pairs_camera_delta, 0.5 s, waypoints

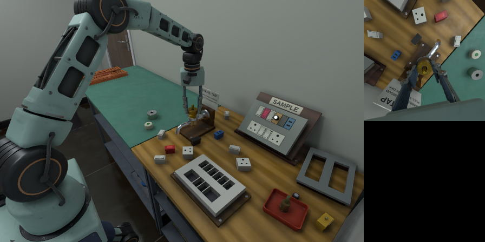R 49 -57 850, 4 83 55, -100 3 4, 42. Base. Camera 560, -4 -83 -55

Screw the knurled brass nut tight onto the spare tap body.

position x=+0 y=+2 z=+1 rotation rx=+0.9 ry=+18.6 rz=+11.7 grip=-9 | base forward=+0 left=+0 turn_left=+0.0
